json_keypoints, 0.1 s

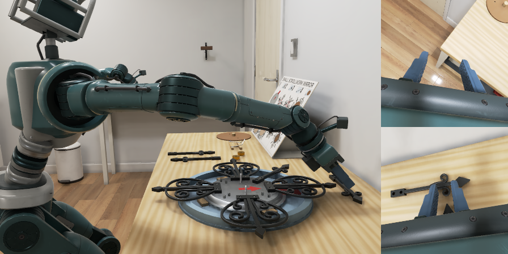R 606 -599 841, 57 -33 -76, -50 -86 0, 25. L 473 324 946, 64 -6 -77, -9 -100 0, 59. Base. Camera -101 -1068 1148, 48 85 -20, 87 -50 -3
{"right": {"points": [538.3, -559.1, 931.9, 617.3, -579.5, 841.2, 594.8, -618.3, 841.3]}, "left": {"points": [396.1, 330.7, 1037.8, 469.3, 284.4, 945.8, 476.6, 363.0, 946.0]}, "base": [0.0, 0.0, 0.000]}

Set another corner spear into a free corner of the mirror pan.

{"right": {"points": [541.5, -558.7, 911.8, 620.4, -580.4, 821.2, 597.1, -618.6, 821.1]}, "left": {"points": [396.3, 330.8, 1037.6, 469.5, 284.6, 945.6, 476.8, 363.2, 945.8]}}
